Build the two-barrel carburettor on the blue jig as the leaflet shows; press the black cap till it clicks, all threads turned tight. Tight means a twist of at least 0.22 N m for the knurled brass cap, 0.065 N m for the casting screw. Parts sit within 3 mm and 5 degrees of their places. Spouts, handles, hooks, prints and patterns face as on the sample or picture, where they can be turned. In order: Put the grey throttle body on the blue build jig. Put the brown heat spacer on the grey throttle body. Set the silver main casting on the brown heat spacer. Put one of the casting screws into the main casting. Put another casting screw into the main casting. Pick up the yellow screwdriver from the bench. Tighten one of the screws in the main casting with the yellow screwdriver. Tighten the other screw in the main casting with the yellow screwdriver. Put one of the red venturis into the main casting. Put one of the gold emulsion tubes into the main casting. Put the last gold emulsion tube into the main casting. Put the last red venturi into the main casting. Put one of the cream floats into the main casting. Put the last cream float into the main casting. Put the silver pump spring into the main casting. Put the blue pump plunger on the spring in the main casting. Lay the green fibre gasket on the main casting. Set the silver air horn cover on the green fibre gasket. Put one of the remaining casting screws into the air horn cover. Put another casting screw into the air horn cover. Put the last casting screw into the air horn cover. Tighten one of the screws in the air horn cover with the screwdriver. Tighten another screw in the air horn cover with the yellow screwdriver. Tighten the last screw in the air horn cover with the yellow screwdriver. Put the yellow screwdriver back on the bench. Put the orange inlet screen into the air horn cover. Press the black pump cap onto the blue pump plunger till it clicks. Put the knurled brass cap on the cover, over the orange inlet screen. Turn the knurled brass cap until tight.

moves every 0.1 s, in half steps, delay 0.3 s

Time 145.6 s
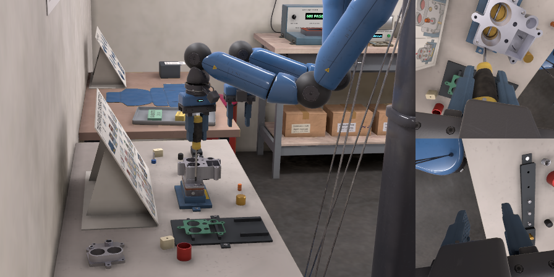C517 R530639753500600500401500487046e607599763 L497631687500600500594500533029e573589667

R422542500500514500500
R402552502500518500500
R394556503500520500500
R394556503500520502500
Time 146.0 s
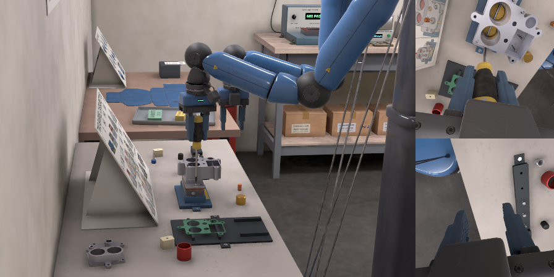C517 R520645753500600500400500492052e598600762 L497631687500600500594500533029e573589667

R404550502500518502500
R418542501500516502500
R440530501500512502500
R460520501500506502500
